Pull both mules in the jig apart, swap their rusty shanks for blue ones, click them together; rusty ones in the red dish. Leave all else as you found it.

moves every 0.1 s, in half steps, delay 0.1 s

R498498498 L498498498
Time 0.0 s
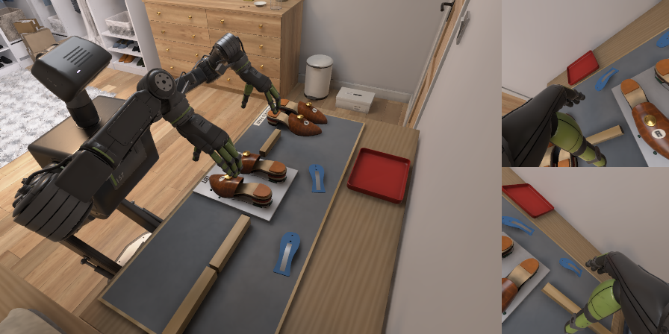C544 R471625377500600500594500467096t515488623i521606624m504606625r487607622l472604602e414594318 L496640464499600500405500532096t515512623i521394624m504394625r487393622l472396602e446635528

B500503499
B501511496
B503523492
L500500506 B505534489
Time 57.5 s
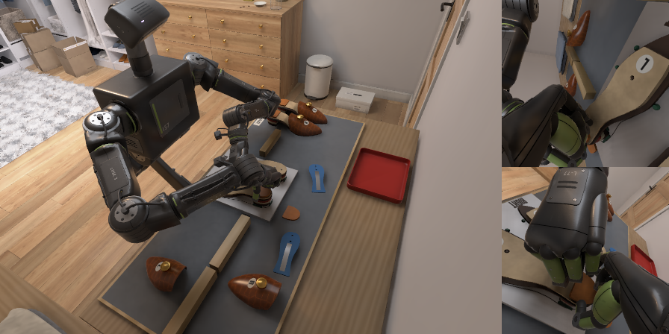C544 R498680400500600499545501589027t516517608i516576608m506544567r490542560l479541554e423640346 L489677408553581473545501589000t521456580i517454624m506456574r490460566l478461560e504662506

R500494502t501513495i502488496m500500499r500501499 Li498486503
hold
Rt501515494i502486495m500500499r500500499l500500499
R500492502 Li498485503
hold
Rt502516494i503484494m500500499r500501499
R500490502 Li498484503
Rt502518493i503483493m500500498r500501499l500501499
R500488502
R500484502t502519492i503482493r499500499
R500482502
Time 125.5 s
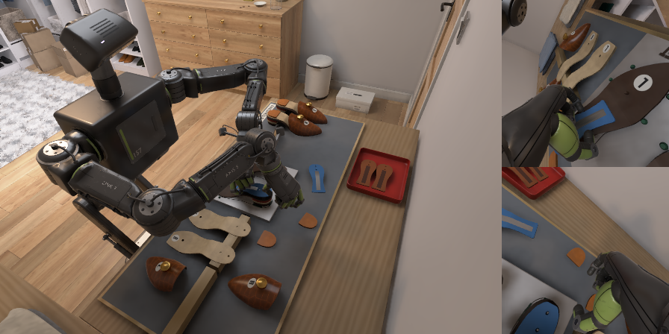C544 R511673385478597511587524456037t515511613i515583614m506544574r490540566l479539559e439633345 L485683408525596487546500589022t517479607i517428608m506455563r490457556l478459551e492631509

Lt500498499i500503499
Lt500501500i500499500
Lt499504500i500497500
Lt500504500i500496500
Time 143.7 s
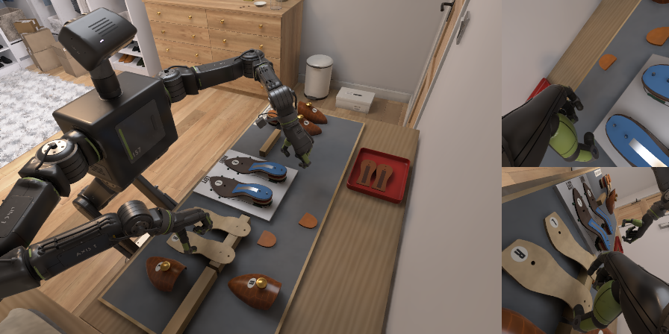C544 R456680355541589479545500589037t515511613i515583614m506544574r490540566l479539559e365629303 L526671428490599512429485568027t516482606i516424608m506456574r491460566l478461559e491623512

R500508502e502502500 L524500497504468508500
L520504497502472506500
L516506497502476506500e507496480
L508506500502486504500e505492484
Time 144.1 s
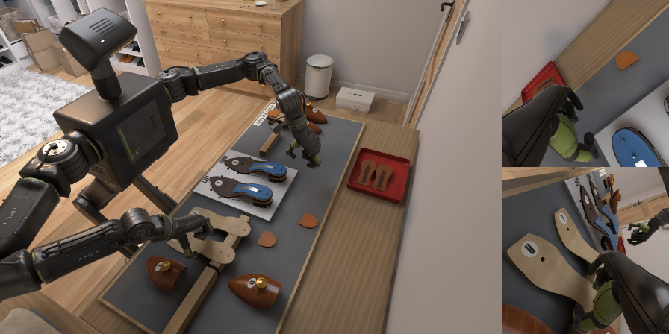C544 R456684355541589479544501590037t515511613i515583614m506544574r490540566l479539559e365629303 L532672427480597511415477547027t516482606i516424608m506456574r491460566l478461559e494622505

Le502496494
hold
hold
hold
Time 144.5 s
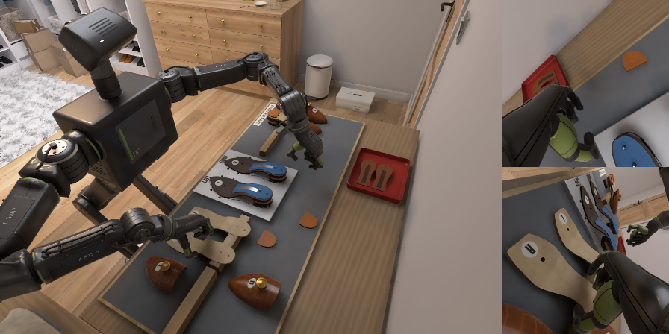C544 R456684355541589479544501590037t515511613i515583614m506544574r490540566l479539559e365629303 L532673427478597511413476543027t516482606i516424608m506456574r491460566l478461559e494621504

hold
L500498502
R500498502
hold
L498498502
hold
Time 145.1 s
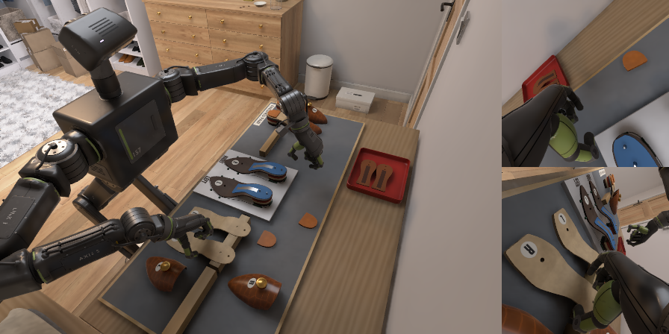C544 R456684355541589479544501590037t515511613i515583614m506544574r490540566l479539559e365629303 L532673427479597511413476544027t516482606i516424608m506456574r491460566l478461559e494622504

hold
R496512504500498502500
R494526504500494504500
R496530504
R498522502
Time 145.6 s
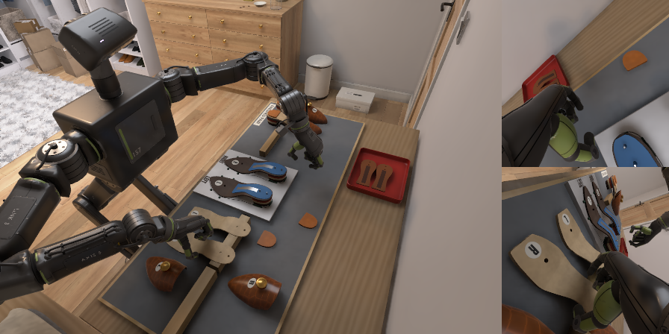C544 R455687356540589480542501591037t515511613i515583614m506544574r490540566l479539559e366630303 L532673427479597511413476544027t516482606i516424608m506456574r491460566l478461559e494622504

R498510502
R498502502 L498498502
hold
hold
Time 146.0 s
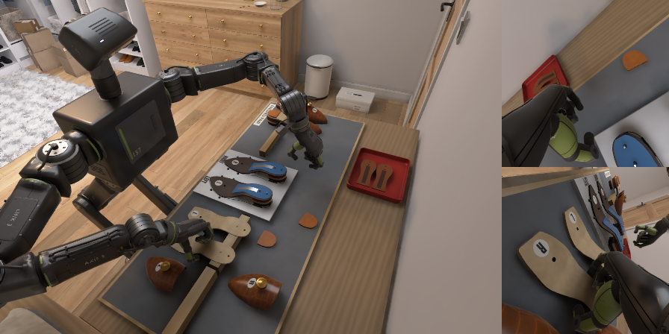C544 R455690356540589480542501591037t515511613i515583614m506544574r490540566l479539559e366631303 L532673427479597511413476544027t516482606i516424608m506456574r491460566l478461559e494622504

Rt501504495i501495493
Rt501505493
Ri501495495
Rt499501502i499498502
Rt499504504i500493502m500500498r500501498l500500498
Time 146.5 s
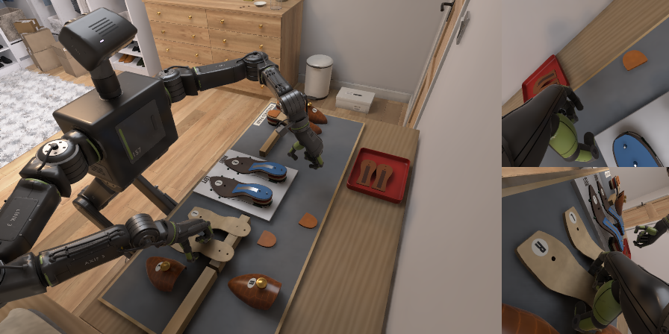C544 R455690356540589480542501591032t516515608i516580608m506544574r490540566l479539559e366631303 L532673427479597511413476544027t516482606i516424608m506456574r491460566l478461559e494622504

Rt500510502i501488499m500500497r500500497l501500497
Rt501513499i502488497m500500497
Rt501513497m500500497r500500497l501501497
Rm500500497r500500497
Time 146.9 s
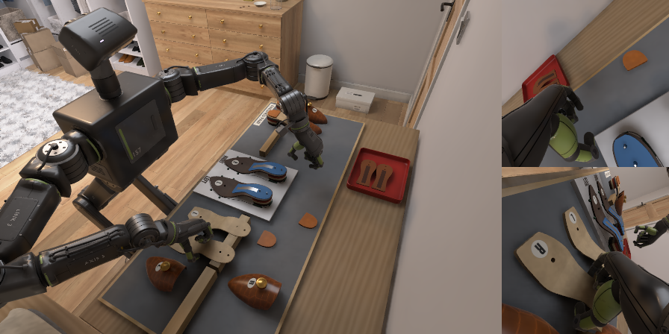C544 R455690356540589480542501591031t515514612i516578610m506544571r490540563l479539557e366631303 L532673427479597511413476544027t516482606i516424608m506456574r491460566l478461559e494622504

Rm500500497l500500498
Rm500500497r500500497l500500498
hold
Rm500500497r500501497l500501498
R498496500
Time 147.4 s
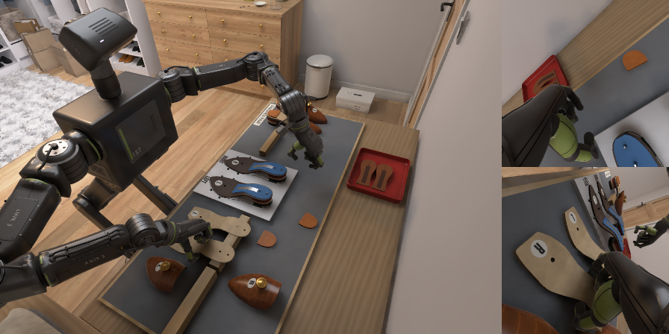C544 R455690356540589480542501591031t515515611i516578610m506544567r490540559l479540553e366631303 L532673427479597511413476544027t516482606i516424608m506456574r491460566l478461559e494622504

Rm500500497l500501498
R498494500m500501498r500501499
R498492502
R498486502
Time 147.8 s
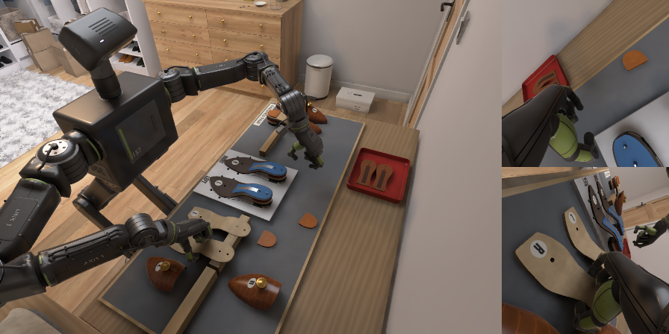C544 R455690356540589480542501591031t515515611i516578610m506545563r490541557l478541551e366631303 L532673427479597511413476544027t516482606i516424608m506456574r491460566l478461559e494622504

R498478502r499501499l500501500
R498476500
R500478500
R500486500
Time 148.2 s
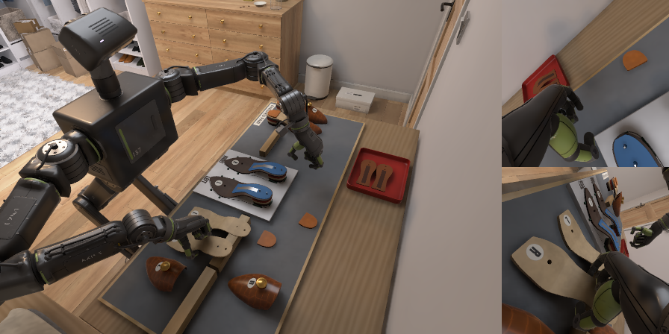C544 R455686356540589480542501591031t515515611i516578610m506545563r490542556l478542551e366630303 L532673427479597511413476544027t516482606i516424608m506456574r491460566l478461559e494622504

hold
hold
hold
Rt501506499i501494499
